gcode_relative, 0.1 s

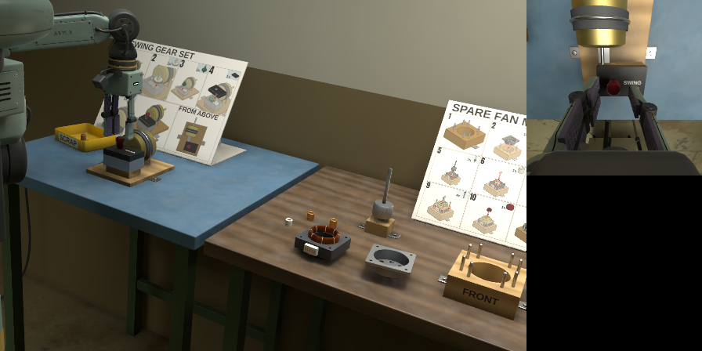R 664 78 118, 0 0 -100, -2 -100 0, 41. Base. Camera -435 -844 554, 84 41 -34, 47 -88 10

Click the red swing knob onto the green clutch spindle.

G91 G1 X-7.9 Y-0.1 Z13.6 A0.0 B0.0 C0.0 S70.0
